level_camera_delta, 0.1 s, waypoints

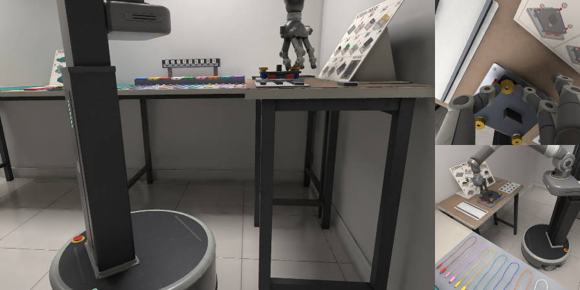R 319 -5 1286, 0 100 -1, 43 -1 -90, 22, tips 0 -25 175, 30 96 176, 0 21 178, -30 94 176. Base. Camera 909, -1 26 97, 100 2 0

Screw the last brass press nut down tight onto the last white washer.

R500500500500500500486t500522491i500499501m500469486r500500500 B500500500
